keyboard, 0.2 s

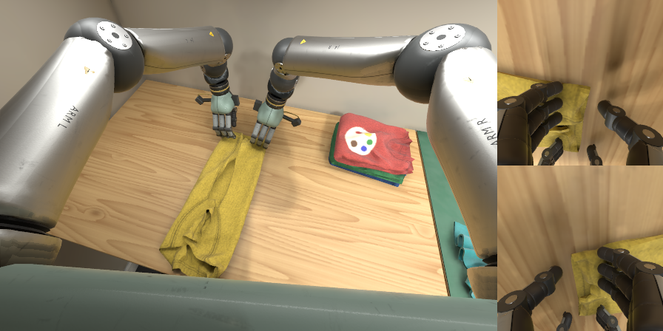R 47 570 501, -21 98 -4, -31 -11 -94, 45, tips 0 -32 145, 23 30 147, 0 30 147, -23 30 147. L -65 568 539, 14 98 -15, 31 10 95, 45, tips 0 32 145, 23 -30 147, 0 -30 147, -23 -30 147. Base. Head 4 56. Camera 596, 0 83 55, 100 0 0

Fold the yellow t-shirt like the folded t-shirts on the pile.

R> f1 L> f1 w1
